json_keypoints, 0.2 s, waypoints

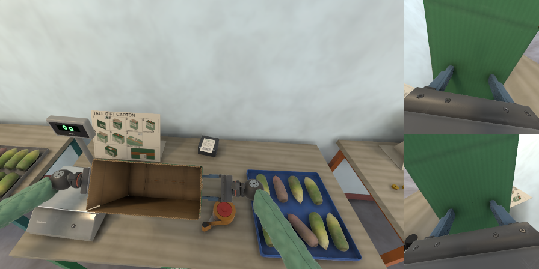R 828 -288 199, 7 99 -13, 78 2 62, 81. L 829 126 201, 11 -99 -10, -78 -2 -62, 81. Base. Camera 389 -284 915, 74 3 -68, 6 -100 2
{"right": {"points": [818.8, -406.6, 214.9, 788.2, -289.1, 167.8, 867.1, -286.7, 230.7]}, "left": {"points": [815.6, 244.4, 212.5, 789.1, 124.6, 169.4, 868.0, 126.9, 231.9]}, "base": [0.0, 0.0, 0.000]}

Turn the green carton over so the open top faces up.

{"right": {"points": [821.9, -400.6, 204.1, 782.4, -282.7, 166.0, 876.2, -282.4, 201.8]}, "left": {"points": [821.1, 238.0, 202.4, 781.9, 120.0, 164.4, 875.9, 120.1, 199.5]}}
